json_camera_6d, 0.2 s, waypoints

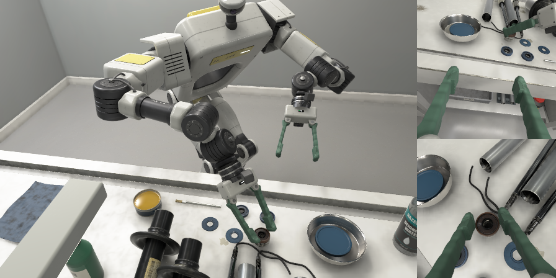R 139 240 810, 45 89 -3, -80 39 -45, 42. L 277 47 974, -17 92 -36, -97 -11 20, 96. Camera 1572, -5 -79 -61
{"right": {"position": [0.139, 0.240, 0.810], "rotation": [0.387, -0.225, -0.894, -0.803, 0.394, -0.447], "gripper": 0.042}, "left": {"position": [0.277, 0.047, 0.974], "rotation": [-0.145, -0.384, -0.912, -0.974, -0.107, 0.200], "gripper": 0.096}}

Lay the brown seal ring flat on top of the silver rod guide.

{"right": {"position": [0.139, 0.243, 0.813], "rotation": [0.386, -0.227, -0.894, -0.804, 0.393, -0.447], "gripper": 0.054}, "left": {"position": [0.277, 0.047, 0.974], "rotation": [-0.145, -0.385, -0.912, -0.974, -0.107, 0.200], "gripper": 0.097}}
